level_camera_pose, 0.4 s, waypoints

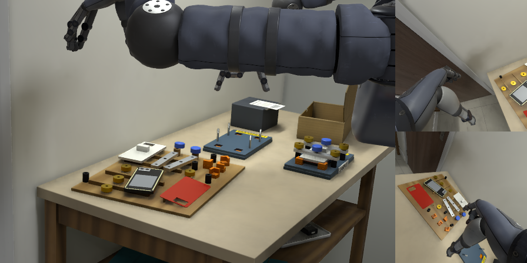R 128 353 1564, 6 100 -2, -100 6 8, 72, tips 15 -12 123, 15 105 124, 6 44 75, -10 40 66, -21 39 60. L -164 221 1255, 0 100 0, 95 0 -30, 96, tips 15 12 123, 21 -106 124, 4 -106 125, -13 -107 122, -28 -104 102. Base. Camera 578, 2 29 96, 100 -6 0
R532588641506600498400506508072t500500500i500500500m500500500r500500500l500500500 L459555564500600500595500470096t500500500i500500500m500500500r500500500l500500500 B500500500

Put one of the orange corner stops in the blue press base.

R519602632495600507400495504072i501500500
